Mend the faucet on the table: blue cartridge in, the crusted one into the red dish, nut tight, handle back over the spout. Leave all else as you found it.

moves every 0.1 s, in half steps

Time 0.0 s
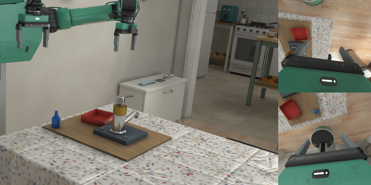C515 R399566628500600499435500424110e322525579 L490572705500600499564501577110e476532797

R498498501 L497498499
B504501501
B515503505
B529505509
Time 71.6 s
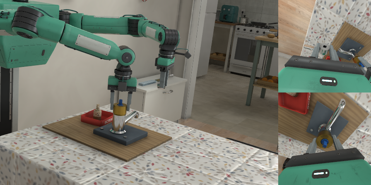C515 R491617612500600500600500495054e402538596 L537601659500600500466500406033e501545746

R496500497500612500500
R496500497500608500500
R496500497500584500500e507490512
R496498497500554500500
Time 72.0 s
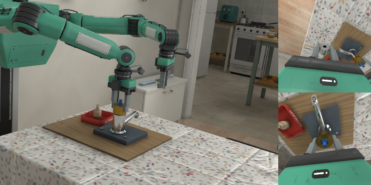C515 R491617612500600500573500432054e403535598 L537601659500600500466500406033e501546746

R496498497500528500500
hold
hold
R496500497500500500521
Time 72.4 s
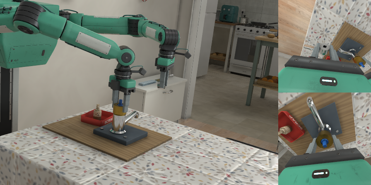C515 R491617612500600500567500426055e403534598 L537601659500600500466500406033e501545746

hold
R497498499500498500500
hold
R497498502500492500500
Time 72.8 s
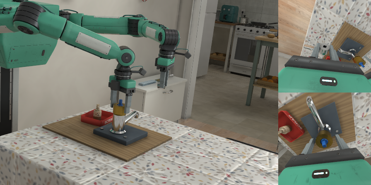C515 R491617612500600500568500427075e403534598 L537601659500600500466500406033e501545746

R497498502500450500500
R497498499500404500500
R497498499500386500500
R497498499500384500500
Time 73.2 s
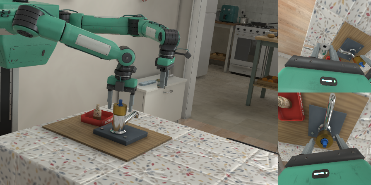C515 R491617612500600500599500487075e403537597 L537601659500600500466500406033e501545746

R497498502502382499500
R497498502502380499500
R496498500499380498500
R497498499499382498500
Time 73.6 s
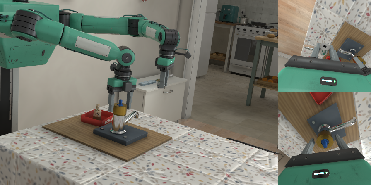C515 R491617612500600500571500570075e402540595 L537601659500600500466500406033e501545746

R498496501500382500500e501512502
R497498499500382500500
R498498501500382500500
R497498499500382500500
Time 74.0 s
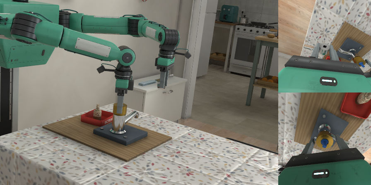C515 R491617612500600500490500600075e402543594 L537601659500600500466500406033e501545746

R497498499500382500500
R496498500502382499500
R497498502502382499500
R497498502500382500500e502508503
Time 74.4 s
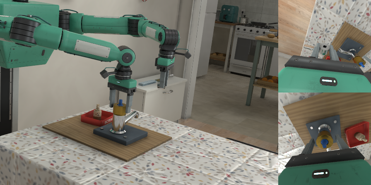C515 R491617612500600500416500555075e401546593 L537601659500600500466500406033e501545746

R497498499499382498500
R498496501499380498500
R497498499500380500500
R497498499500386500500
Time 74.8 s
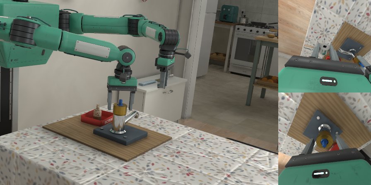C515 R491617612500600500405500468075e401547593 L537601659500600500466500406033e501545746

R497498499500406500500
R497498502500430500460
R497498502500462500460
R497498499500488500460
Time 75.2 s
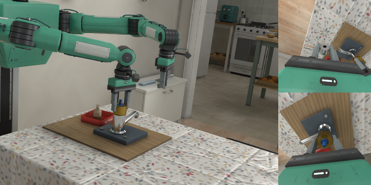C515 R491617612500600500428500431054e401548593 L537601659500600500466500406033e501545746

R497498499500498500490
R497498499500508500490
R497498499500550500490
R497498499500596500500e507492508
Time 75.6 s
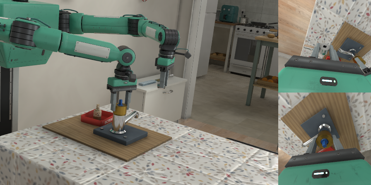C515 R491617612500600500412500452054e401548593 L537601659500600500466500406033e501545746

R497498499500616500500
R497498499500618500500
R497498499500618500500
R497498499500618500500
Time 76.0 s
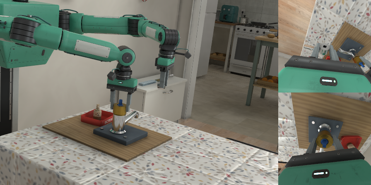C515 R491617612500600500408500539054e401546593 L537601659500600500466500406033e501545746

R496498497500618500500
R496498497500618500500
R496498497500618500500
R495498498500618500500e507492508
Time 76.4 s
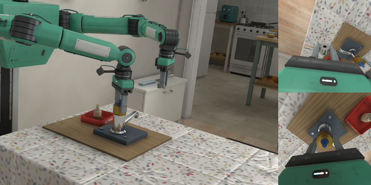C515 R491617612500600500472500596054e401544594 L537601659500600500466500406033e501545746

R495498498500620500500
R496498500500618500500
R496498500501618502500
R496498500500618500500
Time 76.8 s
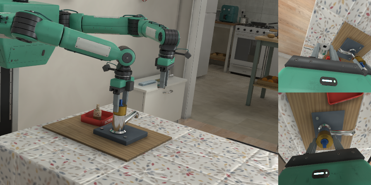C515 R491617612500600500558500581054e402542595 L537601659500600500466500406033e501545746

R495498498500618500500e508490510
R495498498500618500500
R496498497500620500500
R497498499500618500500
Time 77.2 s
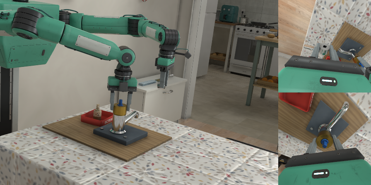C515 R491617612500600500600500505054e402538596 L537601659500600500466500406033e501545746

R497498499500618500500
R497498499500614500500e507490512
R496498497500594500500
R496498497500568500500
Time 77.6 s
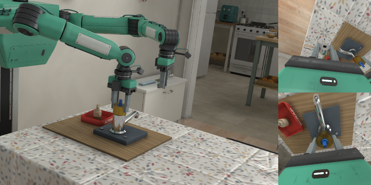C515 R491617612500600500576500435054e403535597 L537601659500600500466500406033e501545746

R496498497500536500500
hold
hold
R497498499500500500521
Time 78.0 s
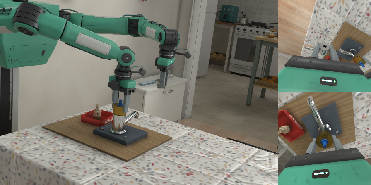C515 R491617612500600500569500427054e403535598 L537601659500600500466500406033e501545746

hold
hold
hold
R496496500500490500500
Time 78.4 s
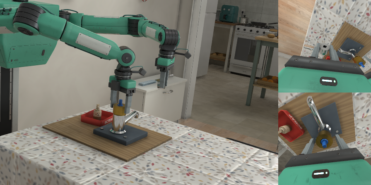C515 R491617612500600500569500428075e403535598 L537601659500600500466500406033e501545746

R496496500500450500500
R497498499500406500500
R497500499500386500500
R497500499502382499500
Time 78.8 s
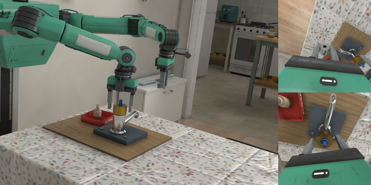C515 R491617612500600500599500489075e403537596 L537601659500600500466500406033e501545746

R497498502502382499500
R497498502499382498500e502514499
R497498502499380498500
R497498499500380500500
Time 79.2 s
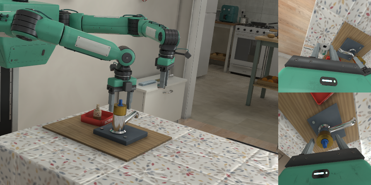C515 R491617612500600500570500571075e402540595 L537601659500600500466500406033e501545746

R497498499500382500500
R497498499500382500500
R497498499502382499500
R497498499502382499500
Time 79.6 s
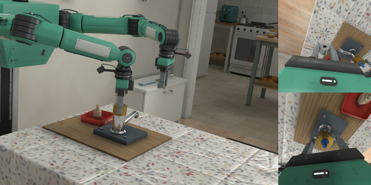C515 R491617612500600500488500599075e402543594 L537601659500600500466500406033e501545746

R496498500499382498500e503510501
R497498502499382498500
R498496501500382500500
R498498501500382500500
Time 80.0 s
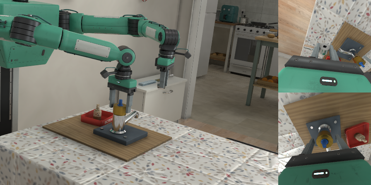C515 R491617612500600500415500553075e401545593 L537601659500600500466500406033e501545746

R497500499500382500500
R497498499500380500500
R496498500500380500500
R497498502500386500500e502508503
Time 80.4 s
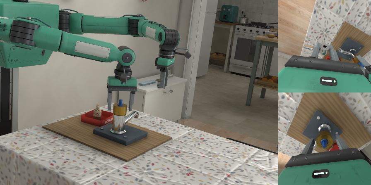C515 R491617612500600500406500467075e401548593 L537601659500600500466500406033e501545746

R498498501500408500500
R497498499500432500460
R496498500500462500460
R496498500500488500460
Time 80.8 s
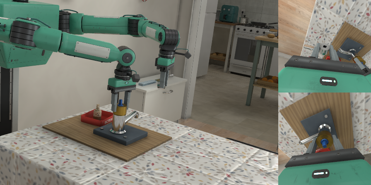C515 R491617612500600500428500430054e401548593 L537601659500600500466500406033e501545746

R497498499500500500490
R497498499500510500490
R497498499500550500490
R497498499500594500500
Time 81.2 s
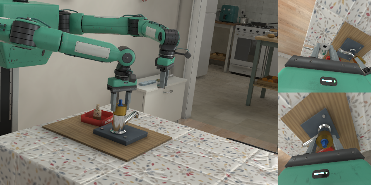C515 R491617612500600500413500451054e401548593 L537601659500600500466500406033e501545746

R497498499500614500500
R497498499500618500500e504492507
R497498499500618500500
R497498499500618500500
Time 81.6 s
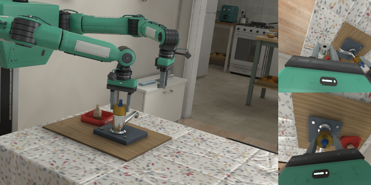C515 R491617612500600500407500537054e401546593 L537601659500600500466500406033e501546746

R497498499500620500500
R497498499500618500500
R497498499500618500500
R497498499500618500500
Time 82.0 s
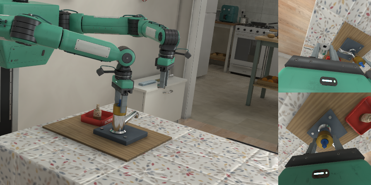C515 R491617612500600500472500596054e401545594 L537601659500600500466500406033e501546746

R497498499500618500500e508490510
R497498499500618500500
R497498499500618500500
R497498499500620500500
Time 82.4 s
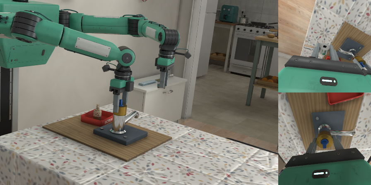C515 R491617612500600500557500582054e402542595 L537601659500600500466500406033e501545746

R496498497500620500500
R496498497500618500500
R496498497500618500500e506488510
R496498497500618500500
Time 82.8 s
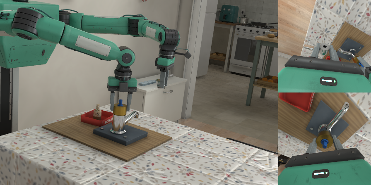C515 R491618612500600500600500506054e402539596 L537601659500600500466500406033e501545746

R496498497500618500500
R496498497500614500500
R496498497500594500500
R496498497500568500500
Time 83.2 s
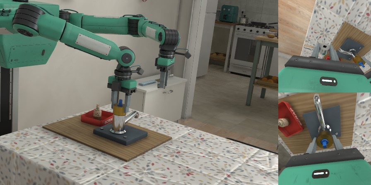C515 R491618612500600500576500435054e403536597 L537601659500600500466500406033e501545746

R496498497500536500500
hold
R496498497500502500500
hold
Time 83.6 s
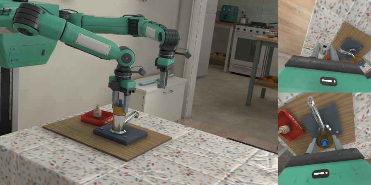C515 R491618612500600500569500428054e403535597 L537601659500600500466500406033e501545746

hold
R496498497500498500522
hold
hold
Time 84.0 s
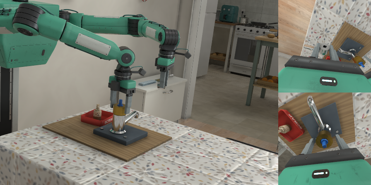C515 R491618612500600500569500428076e403535597 L537601659500600500466500406033e501545746

hold
R497498502500492500500
R497498502500450500500
R497498499500406500500
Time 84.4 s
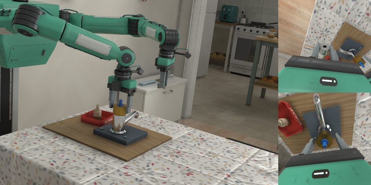C515 R491618612500600500586500448076e403536597 L537601659500600500466500406033e501545746

R497498499500386500500
R497498499500382500500
R497498502500382500500e500514500
R497498502499380498500
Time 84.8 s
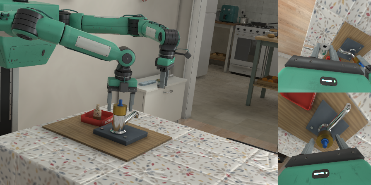C515 R491618612500600500594500534076e402539596 L537601659500600500466500406033e501545746

R497496502501380497500
R497498499500382500500
R497498499500382500500
R497498499500382500500
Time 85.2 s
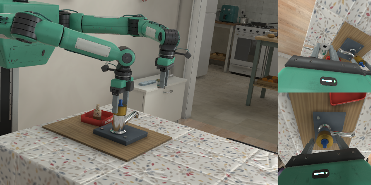C515 R491617612500600500532500595076e402542594 L537601659500600500466500406033e501545746

R497498499500382500500
R497498499500382500500
R497498502500382500500e505508504
R497498502502382499500
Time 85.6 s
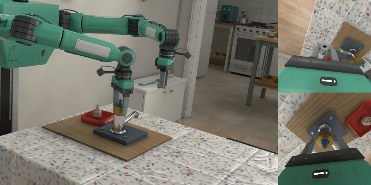C515 R491617612500600500446500584076e402544594 L537601659500600500466500406033e501545746

R498498501502382499500
R497500499500382500500
R496498500499382498500
R496496500499382498500
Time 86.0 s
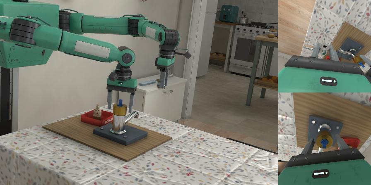C515 R491617612500600500401500510076e401546593 L537601659500600500466500406033e501545746

R497498499500382500500
R498498501500384500500
R498498501500404500500
R497498499500430500460
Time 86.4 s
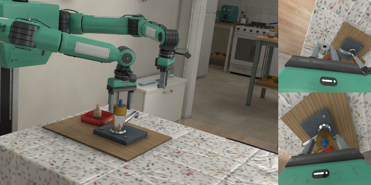C515 R491618612500600500422500437076e401549593 L537601659500600500466500406033e501545746

R497498499500462500460
R496498500500488500460
R496498500500500500460
R496498500500510500490
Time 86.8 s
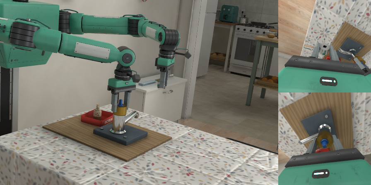C515 R491618612500600500429500430054e401549592 L537601659500600500466500406033e501545746

R496498500500548500490e506498506
R496498500500590500490
R496498500500610500500
R496498500500612500500
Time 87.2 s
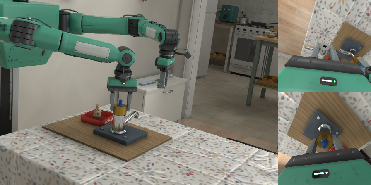C515 R491618612500600500401500489054e401548593 L537601659500600500466500406033e501545746

R496498500500612500500
R497498499500612500500e510492510
R497498499500612500500
R497498499500612500500
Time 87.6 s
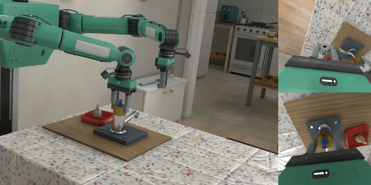C515 R491618612500600500426500567054e401545593 L537601659500600500466500406033e501545746

R497498499500612500500
R497498499500614500500
R497498499500614500500
R497498499500612500500
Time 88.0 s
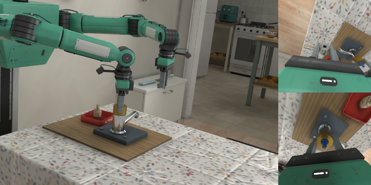C515 R491618612500600500502500600054e402544594 L537601659500600500466500406033e501545746

R497498499500612500500e505492509
R497498499500612500500
R497498499500614500500
R497498499500612500500
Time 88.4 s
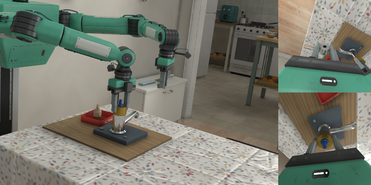C515 R491618612500600500577500564054e402541595 L537601659500600500466500406033e501545746

R496498497500612500500
R496498497500606500500
R496498497500566500500
hold
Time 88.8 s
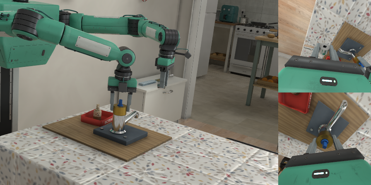C515 R491618612500600500600500509054e402539596 L537601659500600500466500406033e501545746

hold
hold
R496498497500514500500e504496507
R496498497500526500500
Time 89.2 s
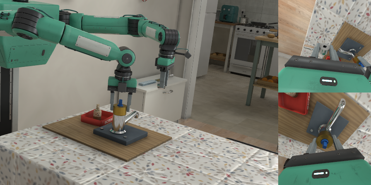C515 R491618612500600500600500501054e403539596 L537601659500600500466500406033e501545746

R496498497500530500500
R496498497500530500500
R496498497500532500500
R496498497499532498500
